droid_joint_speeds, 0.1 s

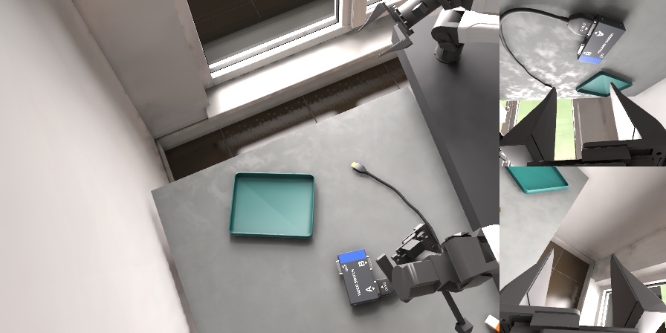R joints -40 -73 165 36 48 120, 278 -297 214, 87 14 -47, 38 -80 47, 75. L joints -2 -2 115 49 60 -62, 377 257 169, 28 -50 -82, 90 43 5, 70. Camera 610 503 1282, 2 -46 -89, -97 20 -13

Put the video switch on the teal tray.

[0.00, 0.00, 0.00, 0.00, 0.00, 0.00, 0.00, -0.23, 1.39, -1.06, 0.76, -0.52, -1.60, 0.07]
